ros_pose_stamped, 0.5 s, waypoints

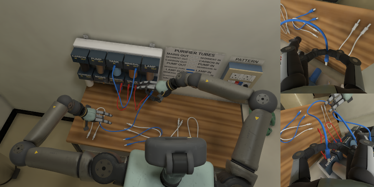R 524 135 343, -7 70 -71, 33 69 64, 2, tips 0 -12 129, 23 78 145, 0 8 130, -23 78 145. L 410 411 167, 18 -43 -88, -7 89 -45, 0, tips 0 10 129, 23 -76 146, 0 -8 132, -23 -76 146. Base. Camera -131 87 1329, 56 8 -83, 17 -99 2
right_pose: {position: {x: 0.5243, y: 0.1354, z: 0.3426}, orientation: {x: -0.141, y: -0.915, z: -0.367, w: 0.094}}
right_gripper: {position: 0.0016}
right_thumb: {thumb_x: 0.0000, thumb_y: -0.0117, thumb_z: 0.1287}
right_index: {index_x: 0.0230, index_y: 0.0783, index_z: 0.1449}
right_middle: {middle_x: 0.0000, middle_y: 0.0076, middle_z: 0.1305}
right_ring: {ring_x: -0.0230, ring_y: 0.0779, ring_z: 0.1448}
left_pose: {position: {x: 0.4096, y: 0.4106, z: 0.1672}, orientation: {x: -0.054, y: 0.969, z: -0.226, w: 0.082}}
left_gripper: {position: 0.0002}
left_thumb: {thumb_x: 0.0000, thumb_y: 0.0102, thumb_z: 0.1293}
left_index: {index_x: 0.0230, index_y: -0.0756, index_z: 0.1458}
left_middle: {middle_x: 0.0000, middle_y: -0.0078, middle_z: 0.1317}
left_ring: {ring_x: -0.0230, ring_y: -0.0758, ring_z: 0.1457}
base: {forward: 0.0000, left: 0.0000, turn_left: 0.000}

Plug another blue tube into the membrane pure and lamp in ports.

right_pose: {position: {x: 0.5333, y: 0.1620, z: 0.3716}, orientation: {x: -0.039, y: -0.944, z: -0.328, w: 0.006}}
right_gripper: {position: 0.0000}
right_thumb: {thumb_x: 0.0000, thumb_y: -0.0023, thumb_z: 0.1230}
right_index: {index_x: 0.0230, index_y: 0.0779, index_z: 0.1451}
right_middle: {middle_x: 0.0000, middle_y: -0.0077, middle_z: 0.1208}
right_ring: {ring_x: -0.0230, ring_y: 0.0786, ring_z: 0.1446}
left_pose: {position: {x: 0.5224, y: 0.3591, z: 0.1991}, orientation: {x: -0.054, y: 0.969, z: -0.226, w: 0.084}}
left_gripper: {position: 0.0000}
left_thumb: {thumb_x: 0.0000, thumb_y: -0.0029, thumb_z: 0.1202}
left_index: {index_x: 0.0230, index_y: -0.0837, index_z: 0.1425}
left_middle: {middle_x: 0.0000, middle_y: 0.0133, middle_z: 0.1166}
left_ring: {ring_x: -0.0230, ring_y: -0.0834, ring_z: 0.1422}
base: {forward: 0.0001, left: 0.0001, turn_left: 0.000}
